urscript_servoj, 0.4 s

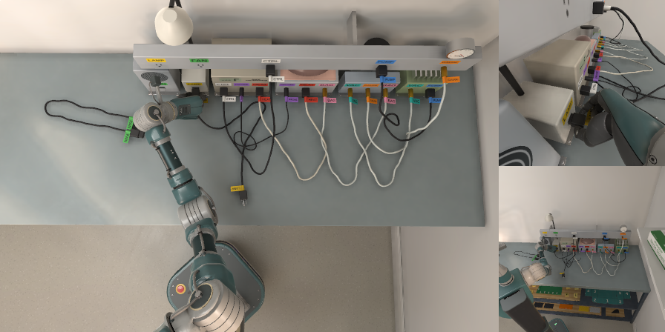R joints 34 13 11 66 -44 -92 126, 585 -493 894, 42 -40 -82, -71 -71 -1, 12, tips 13 30 124, 15 69 126, 7 45 63, -10 43 56, -22 42 51. Torso joints 761. Base. Camera 163 -352 2125, 10 -9 -99, -67 -74 0
servoj([0.5955, 0.2270, 0.1850, 1.1591, -0.7609, -1.6079, 2.1981])
rq_move(224)
set_thumb([0.013, 0.030, 0.124])
set_index([0.015, 0.069, 0.126])
set_middle([0.007, 0.045, 0.063])
set_ring([-0.010, 0.043, 0.056])
set_little([-0.022, 0.042, 0.051])
set_torso([0.761])
set_base([0.000, 0.000, 0.0000])

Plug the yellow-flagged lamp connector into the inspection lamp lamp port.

servoj([0.5932, 0.2271, 0.1850, 1.1634, -0.7595, -1.6065, 2.1964])
rq_move(188)
set_thumb([0.015, 0.020, 0.124])
set_index([0.015, 0.077, 0.125])
set_middle([0.007, 0.044, 0.069])
set_ring([-0.010, 0.042, 0.060])
set_little([-0.021, 0.040, 0.054])
set_base([0.000, 0.000, -0.0001])
